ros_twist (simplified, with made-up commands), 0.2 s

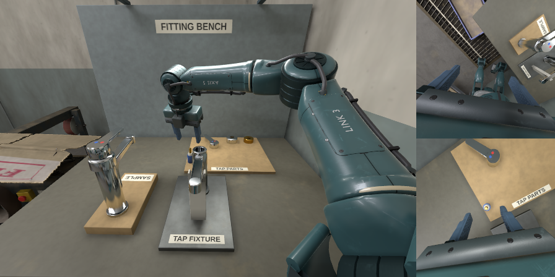R 574 -313 119, 19 -24 -95, -81 -59 -1, 63. L 391 143 336, 0 0 -100, 0 -100 0, 110. Base. Head -36 26. Camera 104 -54 370, 73 -53 -43, -59 -81 0

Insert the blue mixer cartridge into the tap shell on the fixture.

right_twist: {linear: {x: 0.011, y: -0.008, z: -0.049}, angular: {x: 0.00, y: 0.00, z: 0.00}}
right_gripper: {position: 0.026}
left_twist: {linear: {x: 0.000, y: 0.000, z: 0.000}, angular: {x: 0.00, y: 0.00, z: 0.00}}
left_gripper: {position: 0.110}
cmd_vel: {linear: {x: 0.000, y: 0.000}, angular: {z: 0.00}}
head: {pan: 0.00, tilt: 0.00}
